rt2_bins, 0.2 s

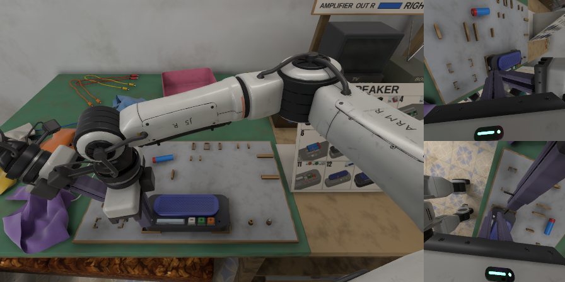R 392 46 72, 0 0 -100, 99 -16 0, 14. L 437 88 96, -22 -64 -73, -24 -69 68, 2. Base. Head -19 45. Camera 146 -27 524, 67 -23 -71, -33 -94 0

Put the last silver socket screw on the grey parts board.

0 128 128 121 128 128 128 226 128 128 128 128 128 128 255 128 128 128 128 128
